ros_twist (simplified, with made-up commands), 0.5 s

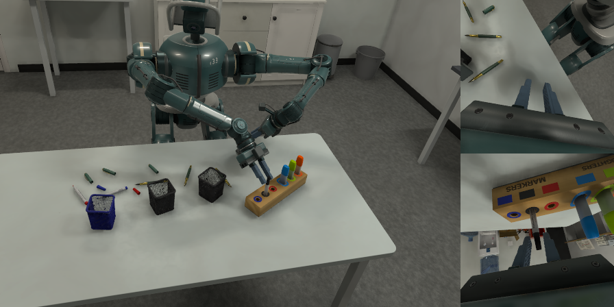R 579 177 119, 69 41 -60, -51 86 -1, 25. L 333 195 130, -39 -52 -76, -80 60 1, 25. Base. Camera 1535 -268 1045, -75 23 -62, 23 97 9

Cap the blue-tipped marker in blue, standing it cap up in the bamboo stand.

right_twist: {linear: {x: -0.075, y: -0.099, z: 0.068}, angular: {x: 0.32, y: 0.24, z: -0.47}}
right_gripper: {position: 0.025}
left_twist: {linear: {x: 0.000, y: 0.000, z: 0.000}, angular: {x: 0.00, y: 0.00, z: 0.00}}
left_gripper: {position: 0.025}
cmd_vel: {linear: {x: 0.000, y: 0.000}, angular: {z: 0.000}}
